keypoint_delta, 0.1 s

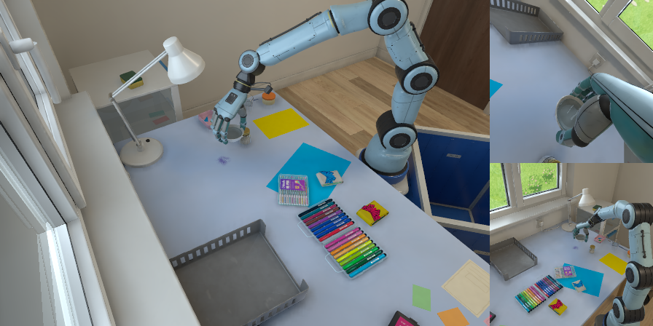R -49 779 960, 1 100 1, -69 1 -72, 75, tips 18 9 148, 25 101 149, 4 102 149, -15 97 144, -33 99 130. Camera 903, 0 70 72, 100 1 0

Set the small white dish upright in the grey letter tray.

R501499429488501489509500510t500513499i500492499m500494499r500498500l500500500
